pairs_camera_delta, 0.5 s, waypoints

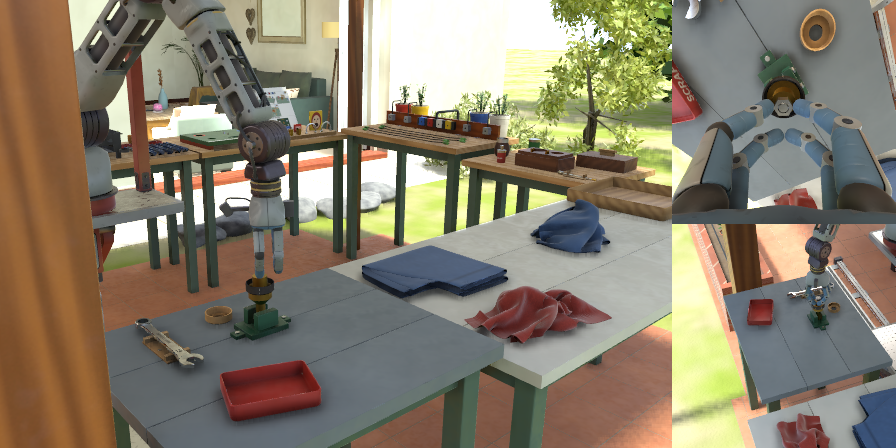R -134 86 1294, 0 96 28, -15 -28 95, 20, tips 19 -18 147, 18 18 147, -18 8 144, -18 -8 144. Camera 590, 0 -96 -29

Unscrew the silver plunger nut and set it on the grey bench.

position x=-9 y=+5 z=-18 rotation rx=+0.3 ry=+65.1 rz=+19.4 grip=+8 thumb thumb_x=+0 thumb_y=-5 thumb_z=-1 index index_x=+0 index_y=+3 index_z=-1 middle middle_x=+0 middle_y=+13 middle_z=+3 ring ring_x=+0 ring_y=-12 ring_z=+2
